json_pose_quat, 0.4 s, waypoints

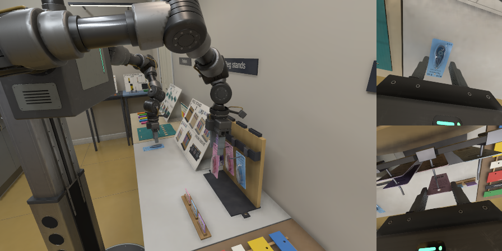R 546 -47 203, -8 -2 -100, 28 -96 0, 57. L 239 409 55, 0 1 -100, 32 -95 -1, 51. Base. Camera 448 -710 543, 0 94 -34, 100 -2 -5
{"right": {"position": [0.546, -0.047, 0.203], "rotation": [0.006, 0.989, 0.143, -0.042], "gripper": 0.057}, "left": {"position": [0.239, 0.409, 0.055], "rotation": [0.003, -0.987, -0.161, 0.000], "gripper": 0.051}, "base": [0.000, 0.000, 0.000]}

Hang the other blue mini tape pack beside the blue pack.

{"right": {"position": [0.562, -0.041, 0.199], "rotation": [0.004, 0.989, 0.144, -0.016], "gripper": 0.053}, "left": {"position": [0.240, 0.410, 0.014], "rotation": [-0.002, -0.986, -0.165, -0.001], "gripper": 0.044}}
